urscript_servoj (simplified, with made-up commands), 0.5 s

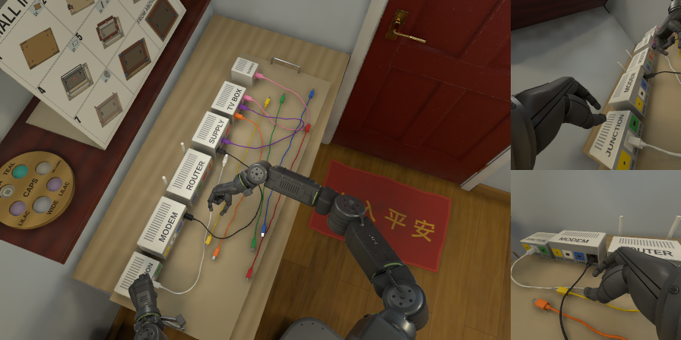R joints 60 33 -58 52 112 -53 -9, 651 -154 88, -23 67 -71, 95 32 0, 14, tips 13 21 104, 12 58 105, 6 37 62, -8 34 55, -18 32 50. L joints 98 50 -116 101 17 -19 82, 629 148 171, 41 -23 -88, -76 44 -47, 4, tips 13 -28 105, 13 -51 105, 6 -37 62, -8 -34 55, -18 -33 50. Torso joints 730. Base. Camera 295 129 1397, 25 -33 -91, -76 -65 3
right: servoj([1.0388, 0.5686, -1.0136, 0.9120, 1.9468, -0.9306, -0.1556])
right: rq_move(212)
right: set_thumb([0.013, 0.021, 0.104])
right: set_index([0.012, 0.058, 0.105])
right: set_middle([0.006, 0.037, 0.062])
right: set_ring([-0.008, 0.034, 0.055])
right: set_little([-0.018, 0.032, 0.050])
left: servoj([1.7068, 0.8794, -2.0302, 1.7632, 0.2883, -0.3230, 1.4328])
left: rq_move(244)
left: set_thumb([0.013, -0.028, 0.105])
left: set_index([0.013, -0.051, 0.105])
left: set_middle([0.006, -0.037, 0.062])
left: set_ring([-0.008, -0.034, 0.055])
left: set_little([-0.018, -0.033, 0.050])
set_torso([0.730])
set_base([0.000, 0.000, 0.0000])

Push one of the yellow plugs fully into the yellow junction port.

right: servoj([1.0363, 0.5724, -1.0144, 0.9215, 1.9453, -0.9270, -0.1515])
right: set_index([0.012, 0.057, 0.105])
left: servoj([1.7074, 0.8834, -2.0295, 1.7673, 0.2870, -0.3236, 1.4326])
left: set_thumb([0.012, -0.027, 0.105])
left: set_ring([-0.008, -0.033, 0.055])
left: set_little([-0.018, -0.033, 0.051])
set_base([-0.013, 0.044, -0.0221])
